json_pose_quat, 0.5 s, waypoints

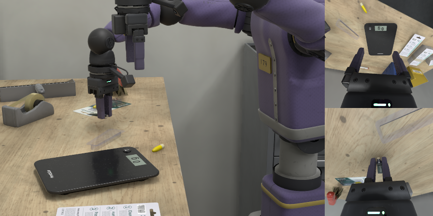R 467 -143 47, 0 1 -100, 81 58 0, 14. L 439 105 226, 0 0 -100, 0 100 0, 68. Camera 654 1112 427, -25 -93 -28, -97 26 -1
{"right": {"position": [0.467, -0.143, 0.047], "rotation": [0.003, -0.458, -0.889, -0.003], "gripper": 0.014}, "left": {"position": [0.439, 0.105, 0.226], "rotation": [0.001, 0.001, -1.000, -0.001], "gripper": 0.068}}

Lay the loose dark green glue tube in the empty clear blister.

{"right": {"position": [0.477, -0.076, 0.051], "rotation": [0.035, -0.792, -0.608, -0.047], "gripper": 0.013}, "left": {"position": [0.440, 0.106, 0.225]}}
